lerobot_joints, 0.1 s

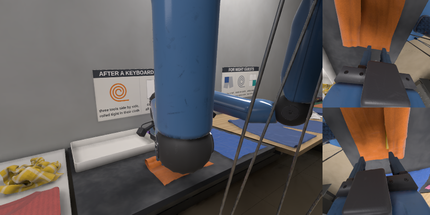R joints -21 -2 103 0 -101 -69, 404 -95 71, 0 0 -100, 100 0 0, 70. L joints -24 -3 105 0 -101 -67, 387 81 69, 0 0 -100, -100 1 0, 30. Torso joints 767. Base. Camera -127 381 388, 84 -50 -20, -51 -86 -4
{"right_j1.pos": -20.6, "right_j2.pos": -1.7, "right_j3.pos": 103.2, "right_j4.pos": -0.1, "right_j5.pos": -101.4, "right_j6.pos": -69.4, "right_grip.pos": 74, "left_j1.pos": -23.6, "left_j2.pos": -3.4, "left_j3.pos": 104.6, "left_j4.pos": 0.0, "left_j5.pos": -101.0, "left_j6.pos": -66.8, "left_grip.pos": 32, "t1.pos": 766.7, "forward.pos": 0.0, "left.pos": 0.0, "turn_left.pos": 0.0}

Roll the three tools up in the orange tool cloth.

{"right_j1.pos": -22.2, "right_j2.pos": 1.9, "right_j3.pos": 98.8, "right_j4.pos": -0.1, "right_j5.pos": -100.6, "right_j6.pos": -67.7, "right_grip.pos": 85, "left_j1.pos": -23.9, "left_j2.pos": -4.3, "left_j3.pos": 104.2, "left_j4.pos": 0.0, "left_j5.pos": -99.6, "left_j6.pos": -66.6, "left_grip.pos": 32, "t1.pos": 766.7, "forward.pos": 0.0, "left.pos": 0.0, "turn_left.pos": 0.0}
